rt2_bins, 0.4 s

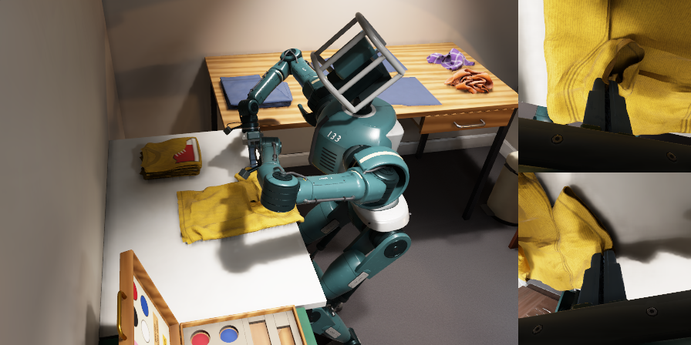R 290 -231 23, 1 55 -83, 0 -83 -55, 2. L 298 7 59, 0 2 -100, 1 -100 -2, 2. Base. Camera 617 1120 1100, -20 -76 -63, -97 22 4

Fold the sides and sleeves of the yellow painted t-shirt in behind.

0 128 128 128 128 128 128 252 126 121 138 135 131 83 252 128 128 128
